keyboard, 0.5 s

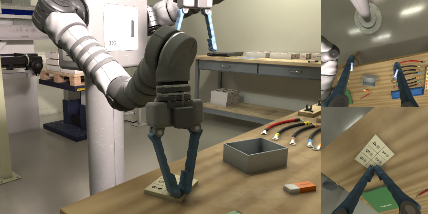R 36 274 549, 7 99 -16, 91 0 40, 5. L 103 34 1005, 0 100 0, 91 0 41, 124. Camera 299, 0 22 98, 100 -1 0

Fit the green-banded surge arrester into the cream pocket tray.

R> d1 r15 w1 i2 q1 j1 z13
